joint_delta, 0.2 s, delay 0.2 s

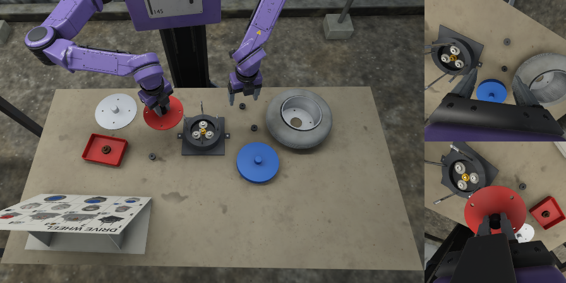R joints 89 33 94 102 -52 -115 69, 474 -78 196, 0 0 -100, 62 -79 0, 25. L joints 148 25 21 115 -29 -56 62, 456 204 184, 1 -1 -100, -13 99 -1, 76. Torso joints 730. Base. Camera 967 68 957, -42 1 -91, 10 99 -3

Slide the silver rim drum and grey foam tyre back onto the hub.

R521302494326503503528475 L553605342515438517484500 T499 B500500500
